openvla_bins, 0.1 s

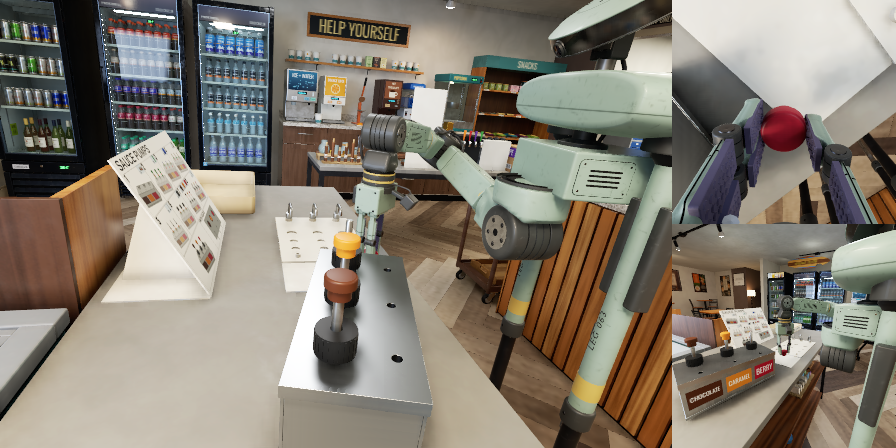R 72 57 789, -8 94 34, 55 -24 80, 33. Base. Camera 397, 8 -94 -34

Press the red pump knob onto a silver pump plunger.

124 116 114 128 121 126 0 128 128 128
